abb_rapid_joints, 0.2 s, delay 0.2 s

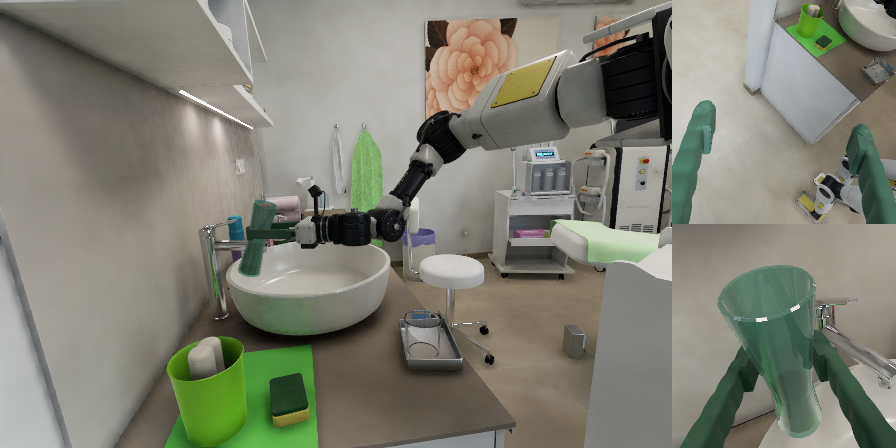R joints 103 64 -123 88 50 -44 -96, 747 -615 1036, 94 -34 -1, -34 -94 0, 44. L joints 117 123 -53 130 -60 54 -94, 323 458 1273, 51 -64 -58, -74 -67 9, 124. Torso joints 457. Camera 627 198 1220, -9 -97 -22, -99 11 -7
T_ROB_R: MoveAbsJ [102.9,64.3,-122.6,88.3,49.7,-43.6,-96.1], vmax, fine, tool0;
T_ROB_R: g_MoveTo 44.5;
T_ROB_L: MoveAbsJ [117.1,122.9,-53.2,129.6,-59.6,53.7,-93.9], vmax, fine, tool0;
T_ROB_L: g_MoveTo 124.0;
Set_torso [457.5];

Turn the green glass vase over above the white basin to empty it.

T_ROB_R: MoveAbsJ [95.0,67.5,-120.9,84.6,55.1,-37.5,-95.3], vmax, fine, tool0;
T_ROB_R: g_MoveTo 33.0;
T_ROB_L: MoveAbsJ [117.0,123.0,-53.5,129.6,-59.6,53.5,-94.2], vmax, fine, tool0;
Set_torso [458.8];
